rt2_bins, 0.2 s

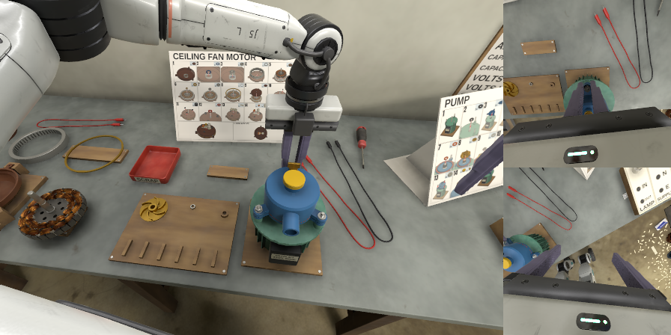R 380 -280 308, 0 0 -100, -50 -86 0, 128. L 508 25 181, 0 0 -100, 21 -98 0, 18. Base. Head 15 48. Camera 146 20 560, 65 17 -74, 26 -97 0

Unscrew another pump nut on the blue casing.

0 128 128 128 128 128 128 0 128 125 128 129 127 43 219 128 128 128 128 128
